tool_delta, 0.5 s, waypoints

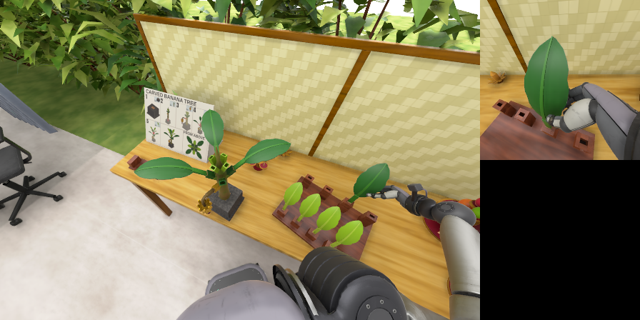R 496 558 278, -66 68 32, 65 29 70, 17, tips 13 25 104, 18 55 105, 3 54 105, -11 55 102. Base. Camera 744, 0 79 62, 100 0 0

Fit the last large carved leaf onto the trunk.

R503499509500500500486t500507500i500492500m500492500r500492500 B500500500
